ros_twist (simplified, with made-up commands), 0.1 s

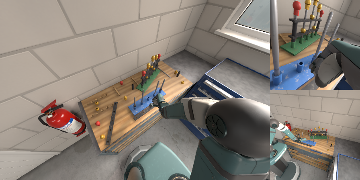R 324 437 109, -9 47 -88, 87 46 15, 0, tips 21 45 81, 17 48 125, 6 44 75. Base. Head 53 54. Camera -17 232 763, 35 47 -81, 80 -60 0

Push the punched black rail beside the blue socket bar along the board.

twist: {linear: {x: -0.035, y: -0.008, z: -0.026}, angular: {x: -0.54, y: -0.10, z: 0.49}}
gripper: {position: 0.000}
thumb: {thumb_x: 0.000, thumb_y: 0.000, thumb_z: 0.000}
index: {index_x: 0.000, index_y: 0.000, index_z: 0.000}
middle: {middle_x: 0.000, middle_y: 0.000, middle_z: 0.000}
cmd_vel: {linear: {x: 0.000, y: 0.000}, angular: {z: 0.00}}
head: {pan: 0.00, tilt: 0.00}
